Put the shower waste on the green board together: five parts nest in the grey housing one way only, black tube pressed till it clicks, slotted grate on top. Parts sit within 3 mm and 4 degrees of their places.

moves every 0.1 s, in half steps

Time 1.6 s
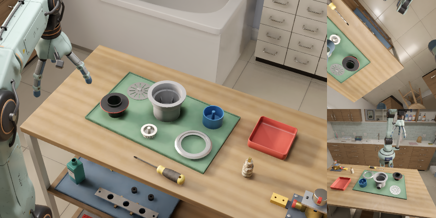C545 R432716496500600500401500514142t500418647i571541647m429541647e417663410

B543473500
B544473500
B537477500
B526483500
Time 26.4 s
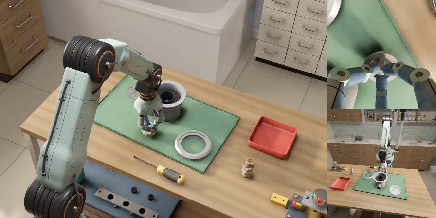C545 R489805530500600500400500506007t500488645i509506645m490506645e456684475

R493438487i492495496
R492422486
R499412499
R509410516
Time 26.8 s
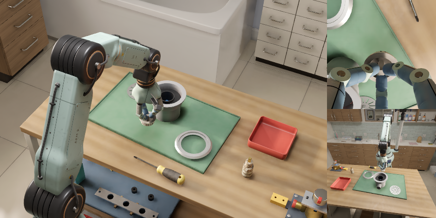C545 R488787529501600500400501506007t500488645i509506645m490506645e452677466

R524422540
R536442562
R544466577
R548484581
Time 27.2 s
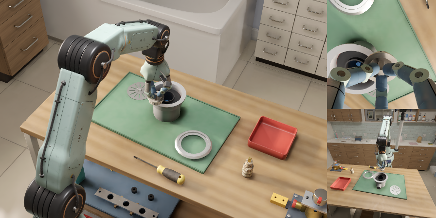C545 R496776542500600500400500506007t500488645i509506645m490506645e455680470

R547498579
R540508569
R531516551
R520516533
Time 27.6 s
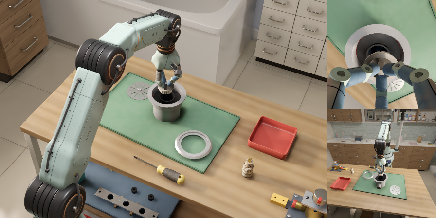C545 R504778556500600499400500506007t500488645i509506645m490506645e462692482

R511510517
hold
hold
hold
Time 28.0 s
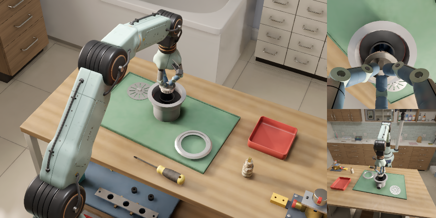C545 R505779557500600500400500506007t500488645i509506645m490506645e463694484

hold
R499522499
R499544496
R499550499
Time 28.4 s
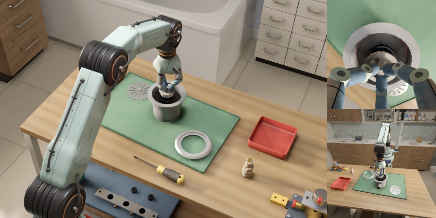C545 R505785557500600500400500506007t500488645i509506645m490506645e464695484

R500542500
R500534500
R500522500
hold
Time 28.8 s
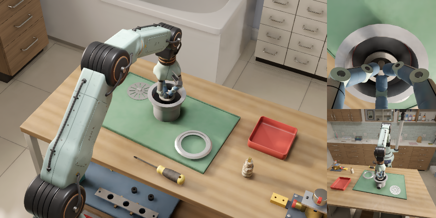C545 R505791557500600500400500506007t500488645i509506645m490506645e464697486

hold
hold
Rt500504499i496497498m504497498
R500496500500502500500t500499500i499500500m501500500
R500486500500508500500t500498500i502501500m498501500
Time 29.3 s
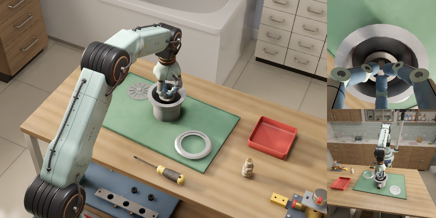C545 R505791557500600500400500507008t500487646i509506645m489506645e464697486

R501474499500516500500t500496500i504502500m496502500
R509466486500522500500t500489500i511506500m490506500
R517464471500526500500t500477501i522512501m479512501
R524472456500528500500t500468500i529517501m472516501
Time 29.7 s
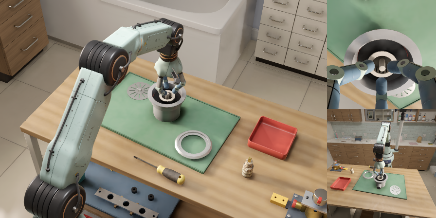C545 R507784554501600500403501522031t500475646i519511646m480512646e464693483

R530484447499530501500t500464500i534519501m467519501
R533492442499532501500t500463500i535520500m465520500
R535500440500534500500t500470500i530517499m470517499
R535506440500536500500i519511499m481511499
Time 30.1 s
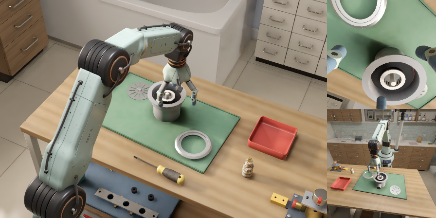C545 R514782541500600500411500545123t500430647i560534648m440535648e465688476

R535510440500538500500t500490499
R533516442500538500500
R533524445500536500500t500498500
R532530446497536500500
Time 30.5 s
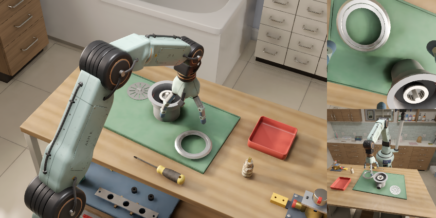C545 R521786529500600501427499568142t500420646i569540647m431540647e468685471

R529536451497534500500
R526546457500532500500
R521552464500530500500
R515552475500530500500
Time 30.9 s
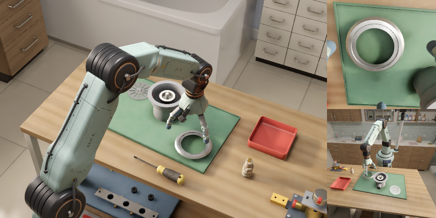C545 R527795519499600500446500584142t500420647i569540647m431540647e472687469

R509548486499526499500
R504538493499522499500
R501528499500518500500
R500514500500512500500
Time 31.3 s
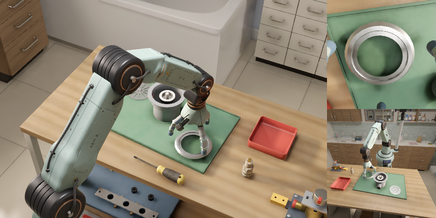C545 R528804517500600500462500593142t500420647i569540647m431540647e475690471

hold
hold
R500512494
R500526489
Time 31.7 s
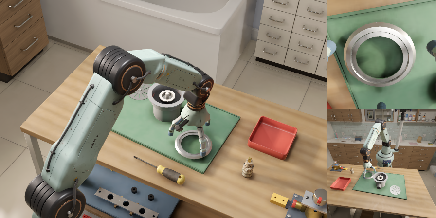C545 R528805516500600500464500593142t500420647i569540647m431540647e475690471

R500534492
R500534497
R500526500
R500518500
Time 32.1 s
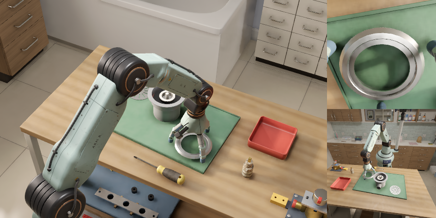C545 R528812515500600499464500593142t500420647i569540647m431540647e477693473

hold
hold
R500500500
hold
Rt500506500i495497500m505497500
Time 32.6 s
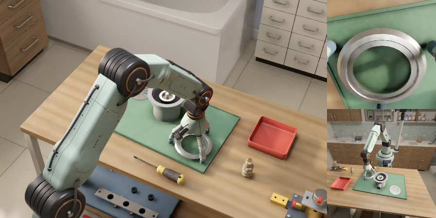C545 R528813515500600500464500593142t500420647i569540647m431540647e478693473

Rt500513500i490494500m510494500
Ri490494500m510494500
Rt500509500i491495500m509495500
Rt500497501i497498501m503498501
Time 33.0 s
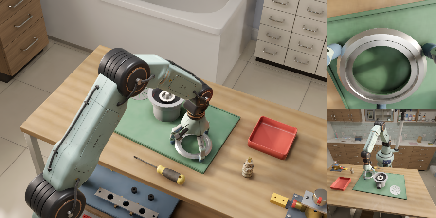C545 R528813515500600500464500593126t500430646i562536646m438536646e478693473

Rt500502502i491495503m509495503
Rt500508502i485491503m515492503
Rt500511502i484492503
R501496499
R500480500m514492502
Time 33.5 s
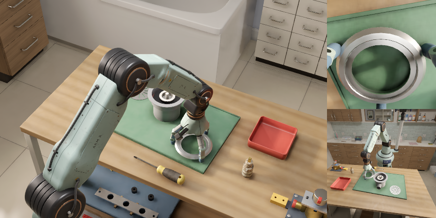C545 R528813515500600499464500593125t500428647i561535647m439535647e478693473

R499460501i486492502
R497436503
R495418510
R489410521
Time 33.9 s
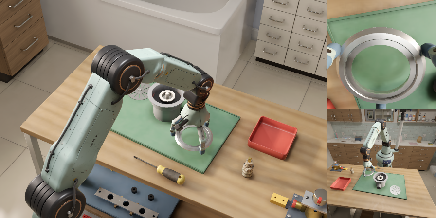C545 R528800516500600500464500593125t500428647i561534647m439534647e473688470

R482414533
R471424549
R464434564
R459456574
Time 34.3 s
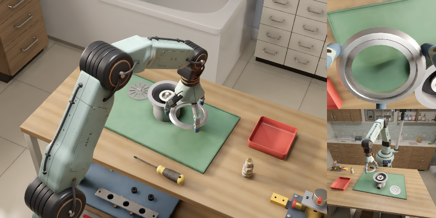C545 R522783526500600500464500593125t500428647i561534647m439534647e467684469

R456472582
R453490585
R453502585
R458512578
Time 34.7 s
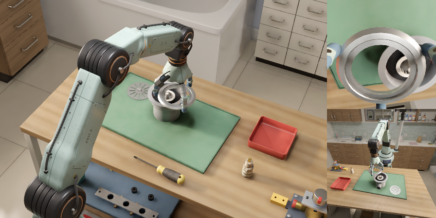C545 R512780545500600499464501593125t500428647i561534647m439534647e465689477

R464516569
R473518553
R480516535503500500500
R489508518i487491502m514491502
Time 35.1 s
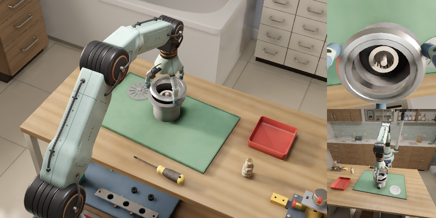C545 R505784557500600499464501593125t500428647i561534647m439534647e464695485

hold
hold
hold
R499514499
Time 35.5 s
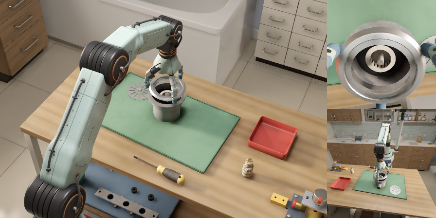C545 R505784557500600500464500593125t500428647i561534647m439534647e464696485

R499526499
R499526499
R499518499
hold
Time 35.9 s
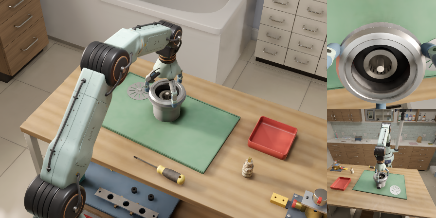C545 R505789557500600500464500593125t500428647i561534647m439534647e464697486

R500502500
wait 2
Rt500508502i490494502m510493502
R500500500t500503501i497498501m503498501
R500492500t500499500i501501500m499501500
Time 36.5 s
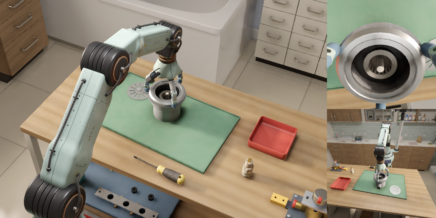C545 R505789557500600500464500593127t500427647i562534647m438534647e464697486

R500480500t500497500i503502500m497502500
R500468500t500495500i504502500m496503500
R499462499t500493500i506504500m493505500
R499476499t500496500i505504500m495504500
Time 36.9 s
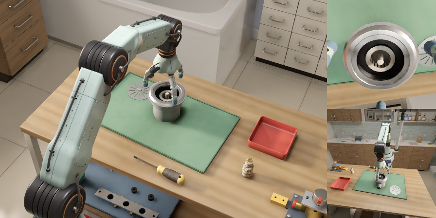C545 R505782557500600500464500593141t500420647i568538647m432539647e463695484

hold
Rt500500499
hold
R500496500t500505500i495498500m505498500
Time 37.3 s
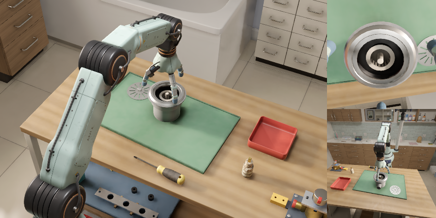C545 R505782557500600500464500593142t500420647i570540647m431540647e463695484

R500484500t500512500i490495500m510495500
R499472501t500512500m509495500
R493462510t500509499i491495499m509495499
R482458519t500506499i491495499m509495499
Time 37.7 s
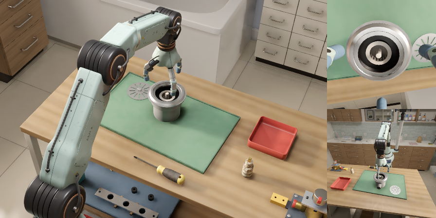C545 R504775558500600500464500593117t500434647i558533647m443533647e463694484

R468466536t500504500i491495500m509494500
R456478549t500505500i490494500m510494500
R451488556t500506500i489494500m511494500
R450496558t500508500i490494500m510494500
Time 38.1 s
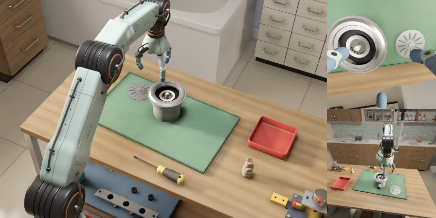C545 R494771569500600500464500593093t500440646i545526647m455526647e460698489

R450508555t500509500i490494500m510494500
R453522552t500509500i490494500m510494500
R456536549t500508500i490494500m510494500
R463548543t500508500i489494500m510494500
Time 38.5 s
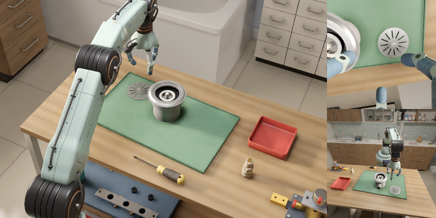C545 R484777580500600500464500593069t500451646i534520647m466519647e457707497

R470558536t500512500i489494500m510494500
R476564527t500512500i489494500m511494500
R482570519t500512500i494496500m509495500
R488574514t500512500i495497500m505497500
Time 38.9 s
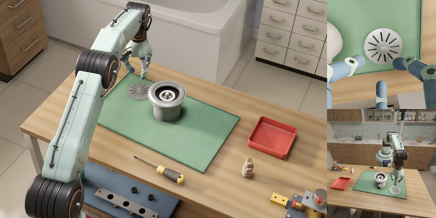C545 R479791585500600500464500593042t500465647i523513647m478513647e455716502

R493568510t500512500i497498500m503498500
R496560507t500501500i496498499m504498499
R497548503t500503498i491495497m508495497
R499532501t500502499i498499499m502499499
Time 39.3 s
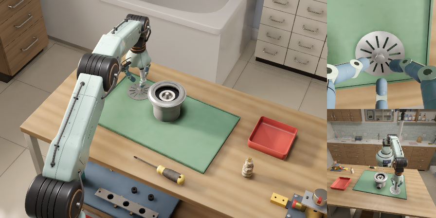C545 R478803587500600500464500593029t500472646i517510645m483510645e455721505

R500514500t500508499i495497498m505497498
Rt500510498i492495496m508496496
Rt500501501i503502501m496502501
Rm494504503
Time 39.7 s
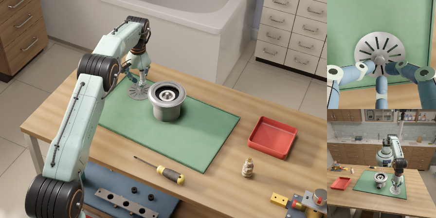C545 R478804587500600500464500593020t500479645i515508644m485508644e455721505

R500504500
R502522496t500499501
R502538490
R502538493m499500500
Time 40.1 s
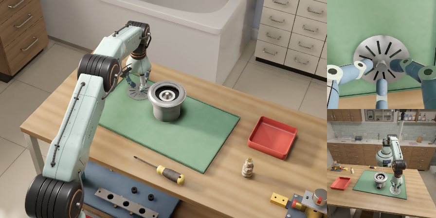C545 R478810585500600500464500593030t500477647i520511646m480512647e455722505

R500528497
R500516500
hold
hold
Rt500505500i497498501m505497500
